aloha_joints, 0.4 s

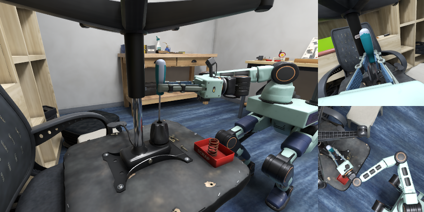R joints 52 99 92 121 -7 -86 83, 702 -28 784, 96 -29 2, -29 -96 2, 21. Torso joints 22. Base. Camera 942 390 886, -45 -83 -33, -88 47 0
[0.905, 1.722, 1.605, 2.115, -0.128, -1.497, 1.450, 0.15, 0.022, 0.000, 0.000, 0.000]

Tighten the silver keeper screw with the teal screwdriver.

[1.267, 1.690, 1.563, 2.123, -0.117, -0.649, 1.530, 0.00, 0.022, 0.000, 0.000, 0.000]
